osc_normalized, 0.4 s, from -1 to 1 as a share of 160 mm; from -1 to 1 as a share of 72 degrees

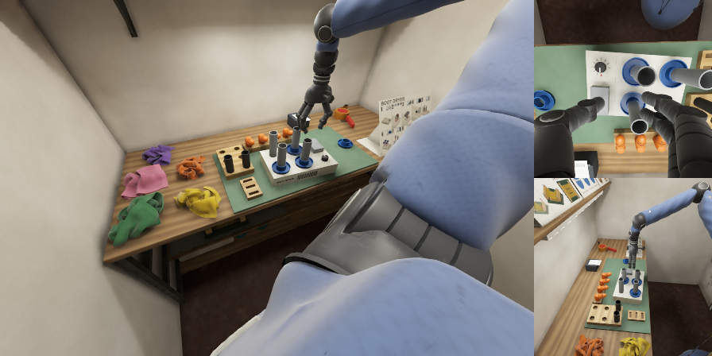R 473 -734 239, -1 2 -100, 46 89 1, 59, tips 0 -42 177, 15 40 179, -15 40 178. Base. Head -46 44. Camera 110 -68 630, 50 -51 -70, -72 -70 0

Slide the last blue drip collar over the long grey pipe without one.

[-0.107, -0.536, -0.187, -0.005, -0.006, 0.001, 0.22, 0.000, 0.000, 0.000, 0.000, 0.000, 0.000, 0.000, 0.000, 0.000, 0.000, 0.000, 0.000, 0.000, 0.000]
